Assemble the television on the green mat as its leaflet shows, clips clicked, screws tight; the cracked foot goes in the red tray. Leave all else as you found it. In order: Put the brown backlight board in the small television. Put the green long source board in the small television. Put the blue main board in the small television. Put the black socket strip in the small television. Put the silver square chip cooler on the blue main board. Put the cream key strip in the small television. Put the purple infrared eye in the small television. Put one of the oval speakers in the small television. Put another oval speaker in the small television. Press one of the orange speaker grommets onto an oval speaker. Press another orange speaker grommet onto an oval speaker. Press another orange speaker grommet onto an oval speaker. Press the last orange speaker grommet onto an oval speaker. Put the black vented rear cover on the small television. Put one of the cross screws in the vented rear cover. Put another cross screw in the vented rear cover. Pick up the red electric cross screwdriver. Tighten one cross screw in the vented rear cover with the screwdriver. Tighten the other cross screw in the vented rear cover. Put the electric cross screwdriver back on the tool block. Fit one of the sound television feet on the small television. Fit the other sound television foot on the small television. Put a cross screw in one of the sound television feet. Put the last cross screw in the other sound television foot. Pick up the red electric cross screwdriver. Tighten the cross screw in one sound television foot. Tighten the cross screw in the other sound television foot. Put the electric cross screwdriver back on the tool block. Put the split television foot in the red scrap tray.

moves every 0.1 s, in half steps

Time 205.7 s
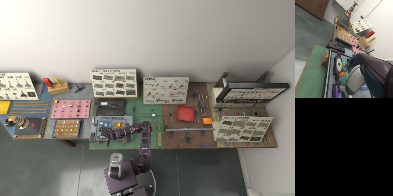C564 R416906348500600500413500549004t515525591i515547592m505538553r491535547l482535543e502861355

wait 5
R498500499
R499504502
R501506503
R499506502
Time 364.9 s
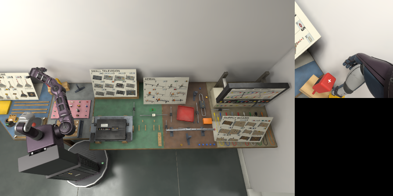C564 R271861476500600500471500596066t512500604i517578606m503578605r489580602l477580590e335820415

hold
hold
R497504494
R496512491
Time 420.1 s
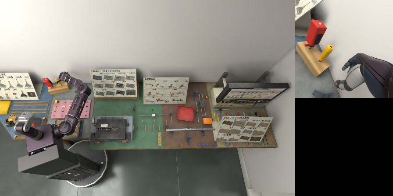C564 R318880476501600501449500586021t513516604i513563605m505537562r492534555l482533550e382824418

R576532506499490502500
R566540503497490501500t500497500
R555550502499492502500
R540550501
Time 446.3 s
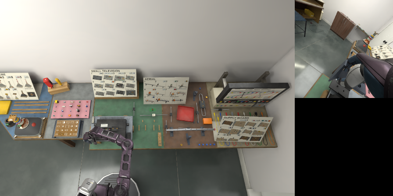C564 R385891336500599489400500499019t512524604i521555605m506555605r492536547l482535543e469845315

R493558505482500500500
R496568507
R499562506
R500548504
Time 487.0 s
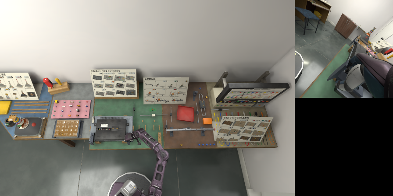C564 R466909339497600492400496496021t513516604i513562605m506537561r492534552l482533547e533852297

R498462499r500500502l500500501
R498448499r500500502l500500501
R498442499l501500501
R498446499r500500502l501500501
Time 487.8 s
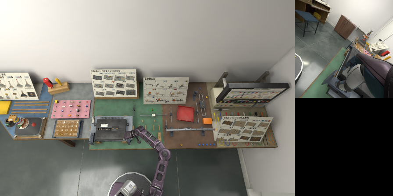C564 R466895339497600492400496496020t513516604i513562605m506536562r492534556l482533550e535844298

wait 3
Rt500499501i500503501m499500502
Rt500491502i502511502m499502515
Rt500482501i502517501m498515532
Rt500477499i505521499m498543539
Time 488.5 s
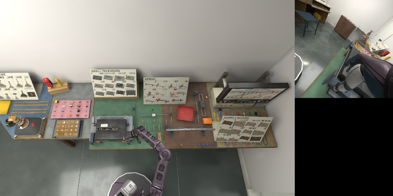C564 R466895339497600492400496496043t513504606i514576607m504543587r492534556l482533550e535844298

Rt500482497i505517497m501547527
Ri505510498m502534511
Rm502519501
hold
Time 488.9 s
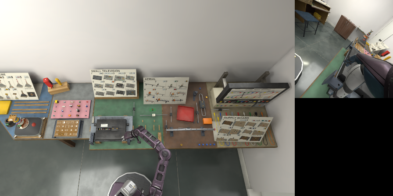C564 R466895339497600492400496496081t513490603i520589604m505587606r492534556l482533550e535844298

Rm500505499
Rt500505501i500497501m500498499
R501492498t500517501i500488501m500488499
R507482499m500488500
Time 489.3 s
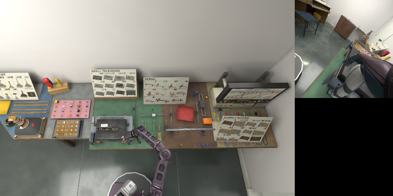C564 R466894339497600492400496496069t513500604i520581606m505582605r492534556l482533550e536844298

R522476498501504498500t500514500i500489500m500488500e526476493
R538478497503510499500t500514500i500490500m500488500
R549484496503512499500t500516500i500489500m500488500
R553490498501512498500t500513500i500489500m500488500
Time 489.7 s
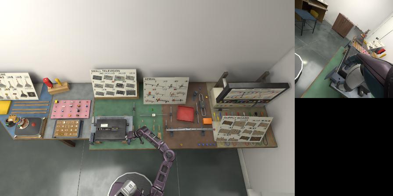C564 R472890339497600494400497501042t513515604i520570606m505569605r492534556l482533550e542840296

R553494498501512498500t500505500i500489500m500488500
R553496498501512498500t500502500i500489500m500493500
R561498496501514498500t500502500i500494500m500495500
R570498496501516498500t500501500m500499500e552490469
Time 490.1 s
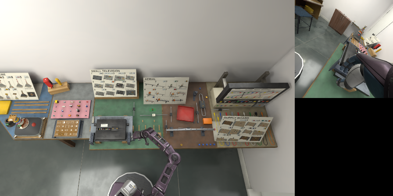C564 R485890338497600495401498511023t513522604i520557606m505558605r492534556l482533550e551840292

R589500494503520499500t501512497i499495498m500493498r500500498l500500499e566488455
R607500495504524497500t500502499i500497499m500498499r500499500l501500500
R615500495504528497500t501510497i500493498m500495498r500500499l500500499
R615500495504528497500t500498501i500501501m500500501r500500501l501500500
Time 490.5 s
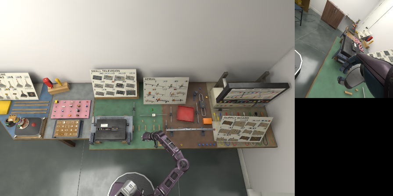C564 R503890337498600497403498525013t513528603i520553604m505554604r492534555l482533550e564838282

R608508496502526496500t500506499i500498500m500497500r500501499l500500499
R601520496502522496500t499493502i500504501m500503501r500500501l500500501e543502448
R590540497502520496500e533512454
R579560496502518496500m500503501e523520465
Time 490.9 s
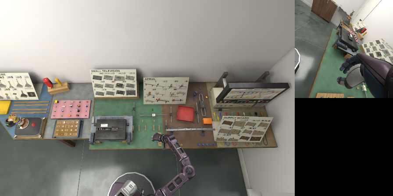C564 R525895337499600499409499541018t513525604i520555605m505555605r492534556l482533550e573839271

R563572497501514498500
R547576497501512498500
R530562498
R519542499501504498500
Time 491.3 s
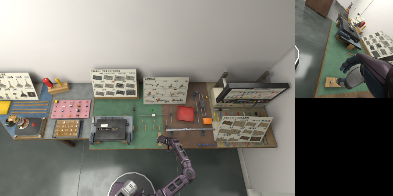C564 R535908336500600500412500548020t512523604i520555605m505556605r492534556l482533550e575845267

R509520500
R503508499501502498500
hold
hold
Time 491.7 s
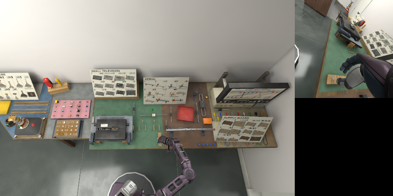C564 R536910336500600500413500548020t512523604i520555605m505556605r492534556l482533550e574847267

R496498498
hold
hold
R498498499
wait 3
R497506501
R496516503
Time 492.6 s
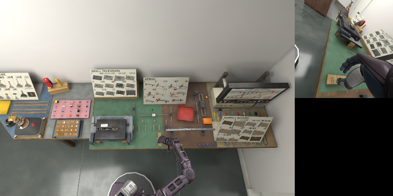C564 R536911336500600500413500548020t512523604i520555605m505556605r492534556l482533550e574847267

R496536503
R495550504502500501500
R496556503
R496552503
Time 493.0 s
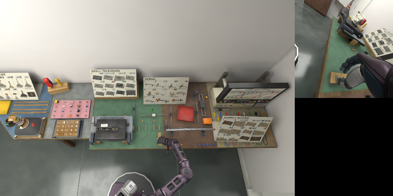C564 R535920337500600500412500548020t512523604i520555605m505556605r492534556l482533550e572852268

R498538499500500500500
R498524499
R498512499
hold
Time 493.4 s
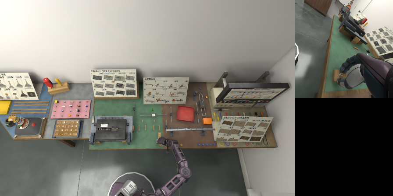C564 R535925337499600500413499548020t512523604i520555605m505556605r492534556l482533550e570856269

hold
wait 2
R497498496
R498498495e504490502
Re504492502
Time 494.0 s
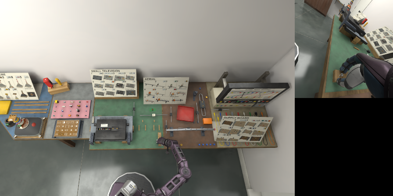C564 R535925337500600500412499548020t512523604i520555605m505556605r492534556l482533550e570856269

hold
R498500499498500499500
hold
hold
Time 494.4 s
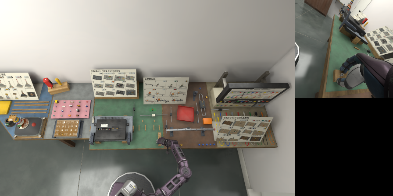C564 R535925337500600500412500548020t512523604i520555605m505556605r492534556l482533550e570855269

R498498499t500505500i500496500m500495500
hold
Rt500505500i500496500m500495500
R497498501t500504500i500496500m500495500
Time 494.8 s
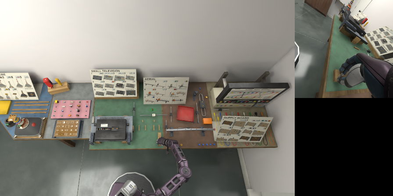C564 R535925337500600500412500548011t513527604i520552605m505551605r492534556l482533550e570855269

Rt500504500i500496500m500495500
Rt500504500i500495500m500495500
Rt500504500i500495500m500495500
Rt500499500i500495500m500495500
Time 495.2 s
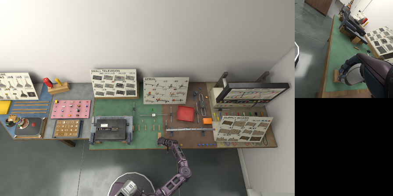C564 R535925337500600500412500548003t513531605i520547606m505546606r492534556l482533550e570855269

Rt500504499i500499499m500498499r500500499l500500499
Rr500500498l500500498
hold
Rt501506498i499498499m500498499r500500498l500500498
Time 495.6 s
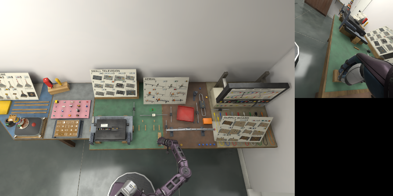C564 R535925337500600500412500548002t512531605i520547605m505545605r492534554l482533549e570855269

Rr500500498
hold
hold
R498488499
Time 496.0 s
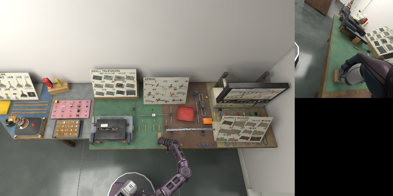C564 R535925337500600500412500548001t513532604i520548605m505544605r492534552l482533548e570855269

R498472499
R498444499
R496422500
R486406502
